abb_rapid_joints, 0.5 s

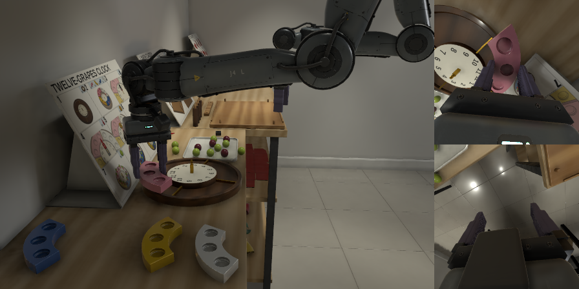R joints -23 -3 4 118 -10 -96 5, 300 -250 123, 0 0 -100, 0 -100 0, 94. L joints 13 2 5 74 -20 -87 -35, 503 268 73, 0 0 -100, 76 64 0, 48. Torso joints 670. Base. Camera 107 951 403, 31 -89 -33, -95 -33 0
T_ROB_R: MoveAbsJ [-22.6,-2.8,4.2,118.3,-10.0,-95.6,4.9], vmax, fine, tool0;
T_ROB_R: g_MoveTo 94.0;
T_ROB_L: MoveAbsJ [13.3,2.1,5.1,73.9,-20.2,-87.3,-35.1], vmax, fine, tool0;
T_ROB_L: g_MoveTo 47.6;
Set_torso [669.5];
Set_base [0.0,0.0,0.0];

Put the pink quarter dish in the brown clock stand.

T_ROB_R: MoveAbsJ [-22.6,-2.9,4.3,118.3,-10.0,-95.6,4.9], vmax, fine, tool0;
T_ROB_L: MoveAbsJ [13.8,0.9,-1.0,72.1,-15.3,-85.4,-28.9], vmax, fine, tool0;
T_ROB_L: g_MoveTo 37.8;
